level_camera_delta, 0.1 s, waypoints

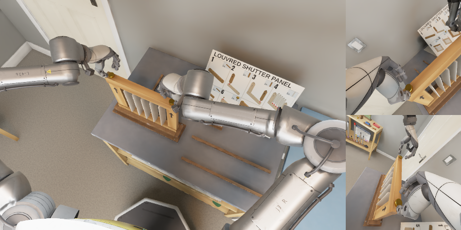R -21 762 417, 2 100 0, -68 1 73, 32, tips 15 27 134, 26 75 135, 7 75 135, -11 43 71. L -264 762 546, 0 100 -1, -61 -1 -79, 33, tips 15 -26 134, 26 -75 135, 7 -75 135, -11 -43 71. Base. Camera 1100, -2 91 42, 100 2 0

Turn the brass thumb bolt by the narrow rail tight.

R499501496499443501499t500500500m500500500r500500500 L496501499501442500500t500500500i500499500m500501499r500500500 B500500501
